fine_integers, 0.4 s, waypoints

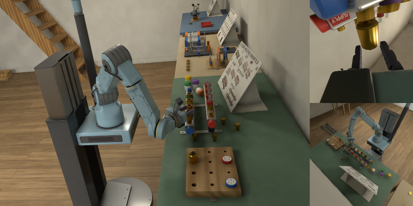R 503 -179 965, 71 71 0, -71 71 1, 41. Base. Camera 538 -1337 1591, -15 89 -44, 99 11 -11
50288,-17900,96517,-6087,14851,6242,4063,0,0,0

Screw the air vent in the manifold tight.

50343,-17127,99938,-10208,15801,3186,4363,0,-2,0
